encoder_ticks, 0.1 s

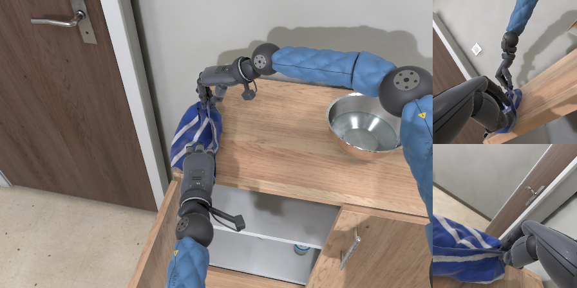R joints -43 126 39 63 138 -28 -26, 747 -498 853, 22 5 -97, 96 17 23, 0, tips 16 41 124, 24 52 125, 6 50 125, -13 47 121. L joints 88 -21 -82 45 17 -9 52, 653 -340 825, 38 -60 -71, -38 60 -71, 15, tips 17 -31 123, 25 -63 125, 6 -62 124, -14 -63 121. Torso joints 156. Camera 339 95 1513, 36 -55 -75, -85 -52 -2
1553,3479,2491,2766,3622,1724,1752,0,16,41,124,24,52,125,6,50,125,-13,47,121,3054,1807,1115,2558,2239,1941,2640,15,17,-31,123,25,-63,125,6,-62,124,-14,-63,121,156

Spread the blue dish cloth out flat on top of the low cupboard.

1508,3519,2524,2708,3642,1720,1744,0,22,75,107,22,29,114,6,39,119,-13,47,121,3052,1795,1125,2515,2233,1952,2636,25,14,-21,124,25,-63,125,6,-63,124,-14,-64,121,156
